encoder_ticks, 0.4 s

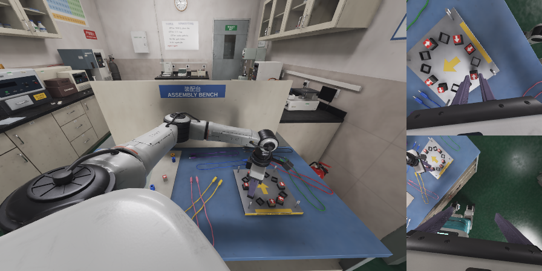R joints 150 32 -101 85 -39 115 -120, 335 -164 524, 0 0 -100, 0 -100 0, 128. L joints 78 43 -88 86 -98 83 -22, 517 250 61, 1 0 -100, -91 -42 -1, 27. Torso joints 403. Base. Head 54 32. Camera 123 72 574, 50 68 -53, 81 -59 0
3757,2407,899,3012,1602,3353,679,128,2936,2539,1045,3024,928,2990,1797,27,403,0,0,2048,2659,2412

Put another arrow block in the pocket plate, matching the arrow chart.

3757,2408,899,3012,1602,3353,679,128,2935,2713,1070,3191,943,3002,1971,36,403,0,0,2048,2659,2412
